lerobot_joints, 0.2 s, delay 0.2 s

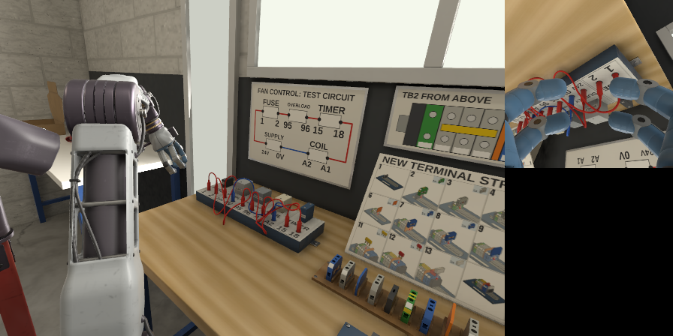R joints -58 23 75 -29 85 10, 720 419 951, 39 -29 -87, 62 78 2, 37, tips 19 -27 131, 18 26 131, -18 27 131, -18 -27 131. Torso joints 128. Base. Camera 247 -312 1246, 72 62 -32, 66 -75 5
{"j1.pos": -57.8, "j2.pos": 23.1, "j3.pos": 74.8, "j4.pos": -29.1, "j5.pos": 85.3, "j6.pos": 9.9, "grip.pos": 29, "thumb_x.pos": 18.6, "thumb_y.pos": -26.7, "thumb_z.pos": 130.8, "index_x.pos": 18.4, "index_y.pos": 26.1, "index_z.pos": 130.8, "middle_x.pos": -18.4, "middle_y.pos": 26.6, "middle_z.pos": 130.6, "ring_x.pos": -18.4, "ring_y.pos": -26.8, "ring_z.pos": 131.0, "t1.pos": 128.1, "forward.pos": 0.0, "left.pos": 0.0, "turn_left.pos": 0.0}

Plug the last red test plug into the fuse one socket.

{"j1.pos": -54.8, "j2.pos": 11.8, "j3.pos": 82.3, "j4.pos": -18.0, "j5.pos": 84.0, "j6.pos": -2.6, "grip.pos": 29, "thumb_x.pos": 18.6, "thumb_y.pos": -26.7, "thumb_z.pos": 130.8, "index_x.pos": 18.4, "index_y.pos": 26.0, "index_z.pos": 130.8, "middle_x.pos": -18.4, "middle_y.pos": 27.0, "middle_z.pos": 130.6, "ring_x.pos": -18.4, "ring_y.pos": -27.0, "ring_z.pos": 131.1, "t1.pos": 128.1, "forward.pos": 0.0, "left.pos": 0.0, "turn_left.pos": 0.0}
